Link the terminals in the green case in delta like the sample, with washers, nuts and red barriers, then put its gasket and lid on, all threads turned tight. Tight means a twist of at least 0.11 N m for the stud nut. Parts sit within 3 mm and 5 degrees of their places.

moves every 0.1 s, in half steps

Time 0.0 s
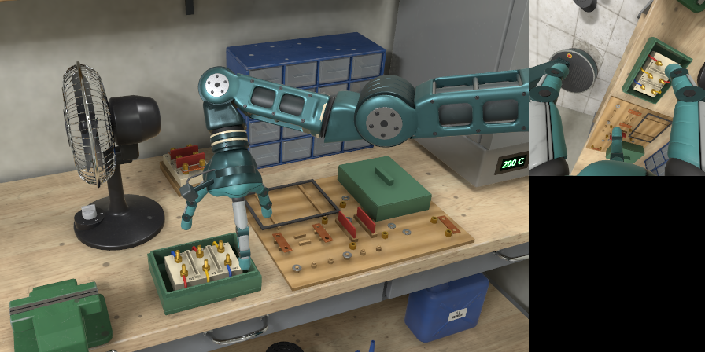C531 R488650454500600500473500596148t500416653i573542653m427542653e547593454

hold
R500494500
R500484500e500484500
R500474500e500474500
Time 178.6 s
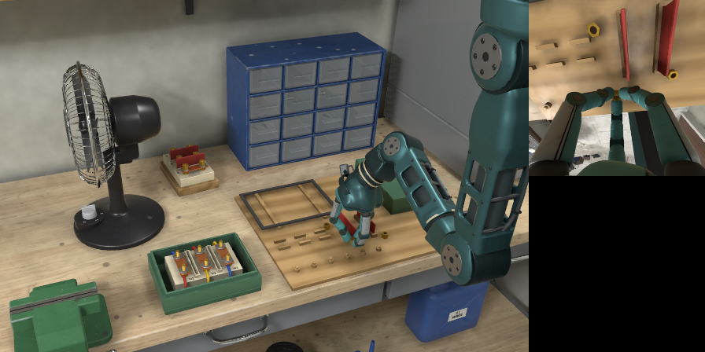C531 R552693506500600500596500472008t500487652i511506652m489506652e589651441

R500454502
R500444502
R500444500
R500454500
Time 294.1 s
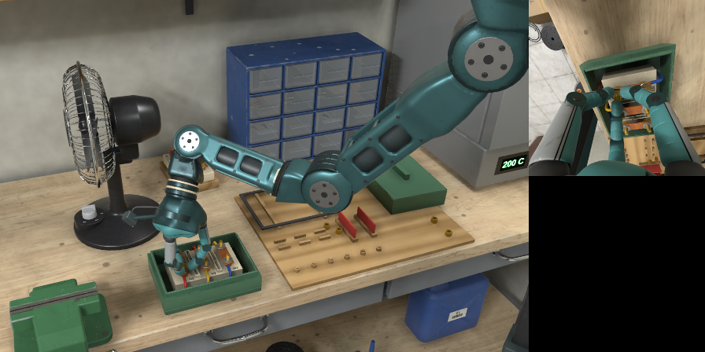C531 R462687474500600500535500594011t500487653i512507653m487507653e531634468

Rt500503499i495497498m504498498
Rt500510494i485492491m514492491
Rt500518489i476486483m523487484
Rt500520487i474485480m525486481
R500500500500506500500t500519488
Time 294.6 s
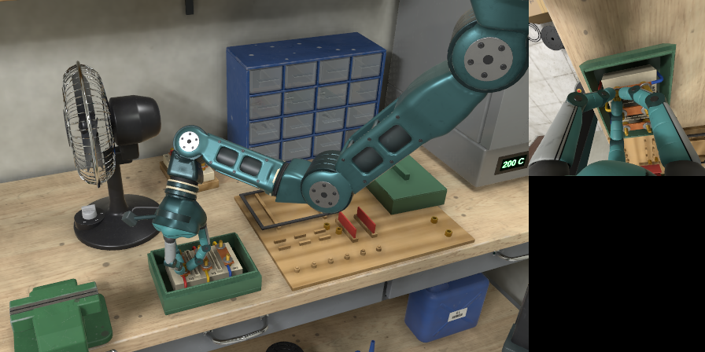C531 R462687474500600500535500594008t500489652i511506652m489507652e531634468

R500500500502536500500i475486481m524486482
R500498500502572500500
R502498500500592500500i476486482
R502498500500596500500
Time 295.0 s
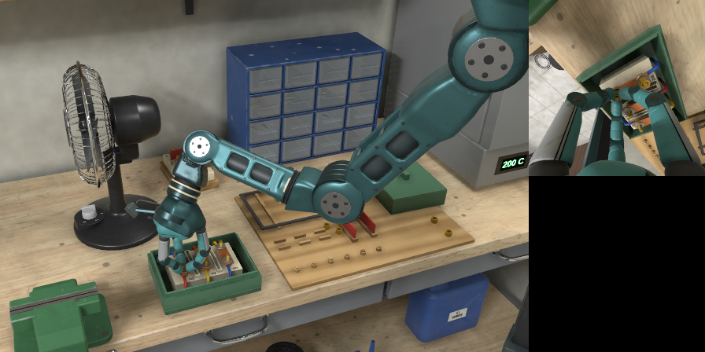C531 R462687474500600500570500572008t500489652i511506652m489506651e536638465

R502498500500594500500
R500498500500588502500
R500498498500558502500
hold
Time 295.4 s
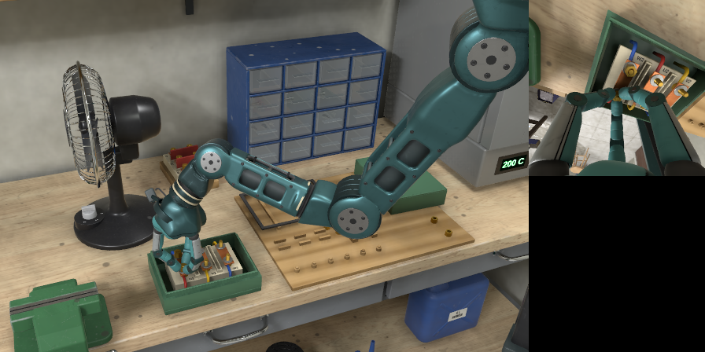C531 R462687474500600500597500522008t500489652i511506652m489506651e542642461

R500498498500506500500
hold
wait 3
R500498500500500500500t500510495i487492492m513492493
Rt500499500i499500500m501500500
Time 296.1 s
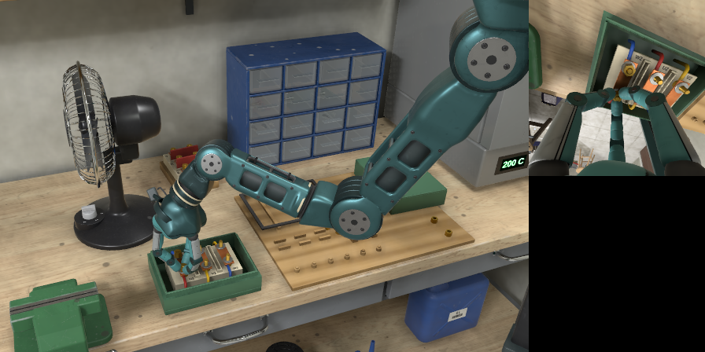C531 R462687474500600500598500521008t500488652i511506652m489507652e542642461

Ri501500500m499500500
Rt500499500i501501500m499501500
Rt500499499i501501499m499501499
Rt500498499i501501499m498501499
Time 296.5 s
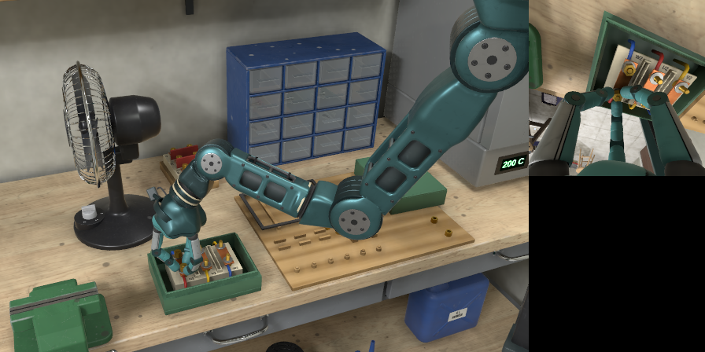C531 R462687474500600500598500520014t500486652i514508652m486508652e542642461

Rt500492500i507504499m493504499
Rt500492501i507504500m493504500
Rt500494501i505503501m496503501
hold
hold
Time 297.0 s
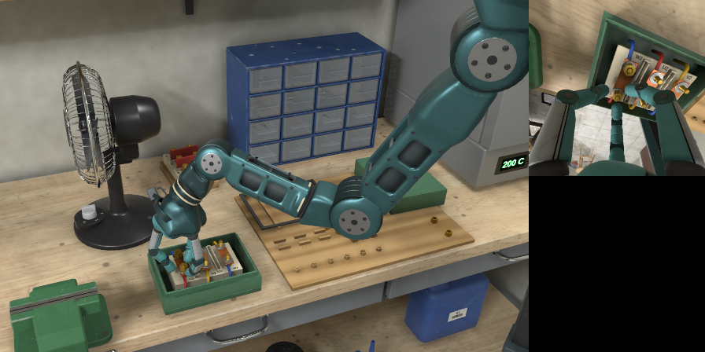C531 R462687474500600500598500520030t500477652i520512653m480512652e542642461

Rt500499500
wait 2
R502500500500456500500t500501500i499500500
R502500500500410498500
R498500502500388500500
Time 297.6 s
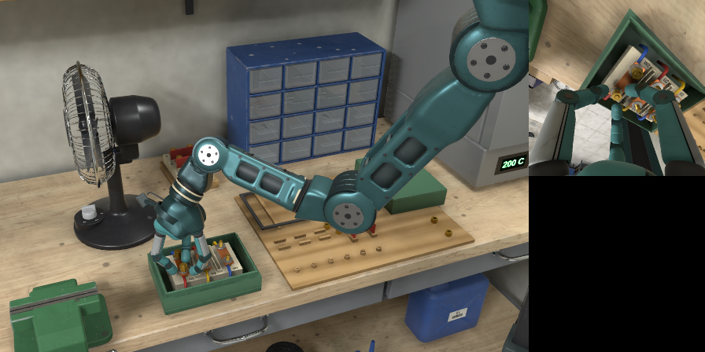C531 R463687474501600500583499556029t500478652i520511653m480512652e540641463

R498500502500386500500
R498500502500386500500
R498498500498392500500
R500498498498430502500
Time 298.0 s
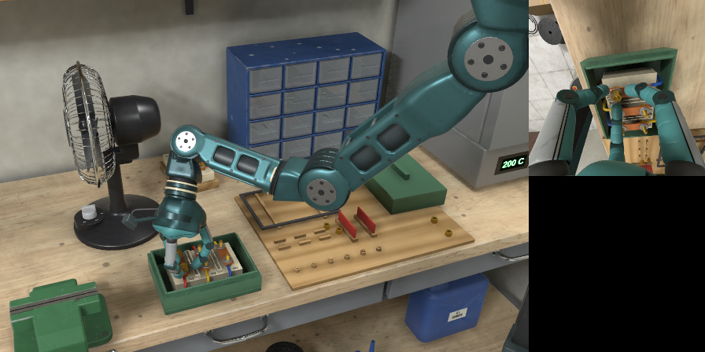C531 R462687474500600500520500598028t500478652i520511653m480512652e529633468

hold
R502500500500496500500
Rt500502500i497498500m502499500
Rt500505500i495497500m504498500
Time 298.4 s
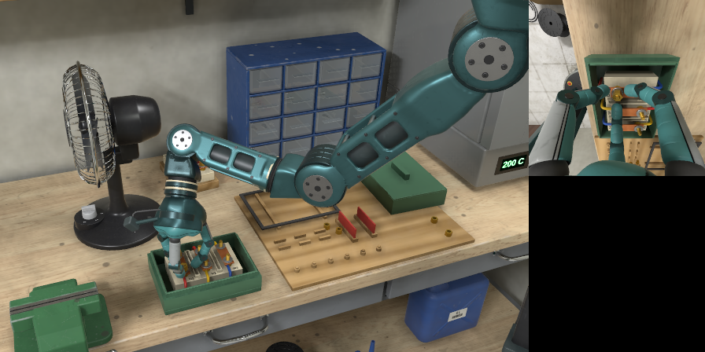C531 R463686474500600500515500599026t500479652i518510653m481511652e528631469

Rm504498500
Rt500505500i495497500m504498500
Rt500505500i495497500m504498500
R500500500t500505500i495497500m504498500
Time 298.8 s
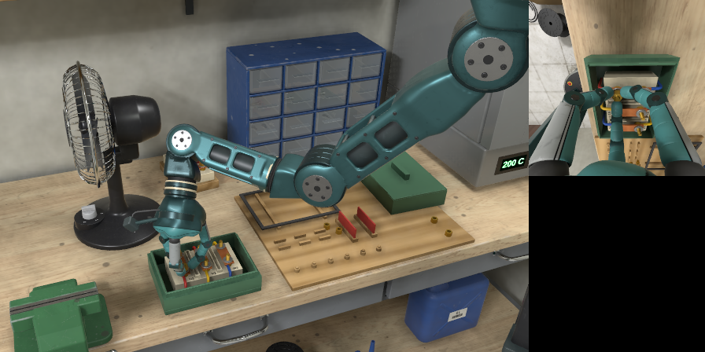C531 R462687474500600500515500599014t500486652i513507653m486508652e528631469

Rt500505500i495497499m504498500
Rt500501500i499500499m504497500
Rt500504498i493496496m505497497
Rt500512493i483490489m515491490
Rt500515491i479488486m519489487
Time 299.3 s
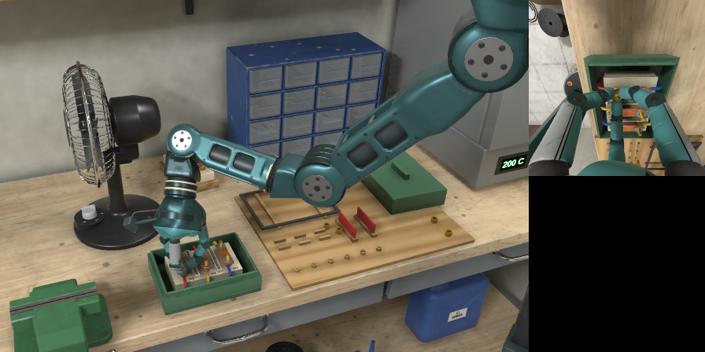C531 R462687474500600500515500599009t500488652i511506652m488507652e527631469

Ri480488487m518490489
R500498500500506500500
R500500500500538500500t500514493
R500500500500574500500
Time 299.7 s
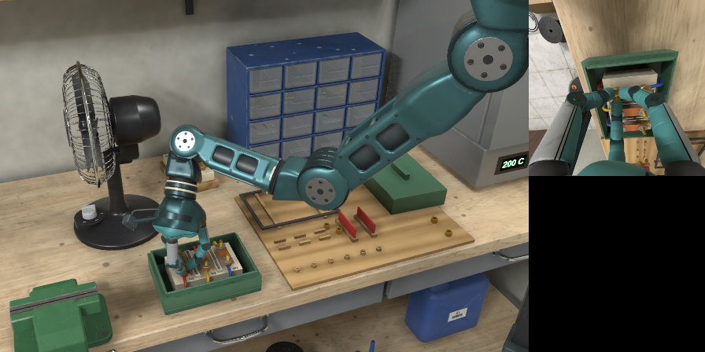C531 R462687474500600500532500595008t500488652i511506652m488507652e529633469

R502498500500596500500
R500498500500594500500t500516491i478487486m520488487
R500500500500560500500t500519489i476486483m522487484
R502500500500526500500t500521487i473484480m526485481
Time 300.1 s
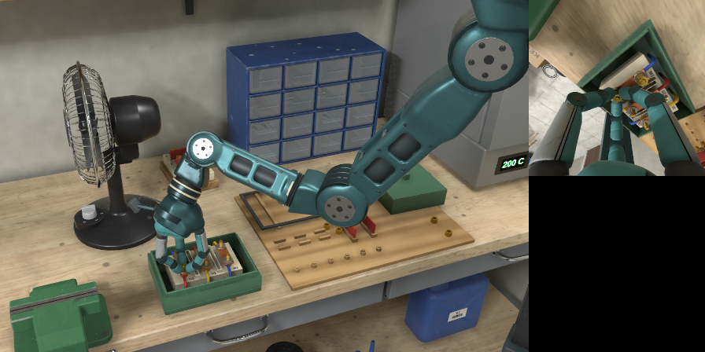C531 R462687474500600500575500566009t500488652i510506652m487508653e537639465

R502500498t500520488i474485481
R505500497500500500500
Rt500514492i482489487m522487486
Rt500505498i494496497m508495497
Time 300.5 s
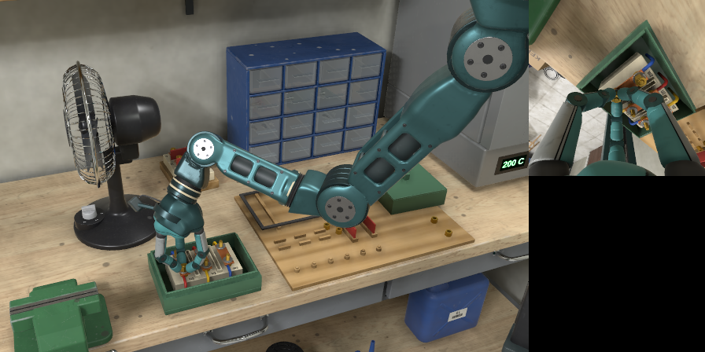C531 R462687474500600500575500566009t500489651i509505652m485508653e537639465

Rt500499500i501500500m501500500
Rt500499500i501501500m499500500
Rt500498499i501501499m499501499
Rt500498499i501500499m498501499
